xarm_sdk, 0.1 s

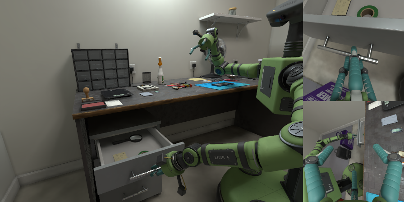R 449 -111 508, 27 79 -55, 94 -34 -3, 102. L 577 360 19, 71 -22 -67, -17 -97 14, 19. Camera 385 865 483, 35 -90 -27, -94 -35 -3
right.set_servo_cartesian([448.8, -111.2, 507.8, -176.8, -56.4, 67.3])
right.set_gripper_position(849)
left.set_servo_cartesian([576.7, 360.4, 19.3, 168.0, -47.0, -1.3])
left.set_gripper_position(161)

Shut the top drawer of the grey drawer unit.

right.set_servo_cartesian([448.8, -111.2, 507.6, -176.8, -56.4, 67.3])
right.set_gripper_position(850)
left.set_servo_cartesian([595.9, 340.9, 19.3, 168.0, -47.0, -1.4])
left.set_gripper_position(2)
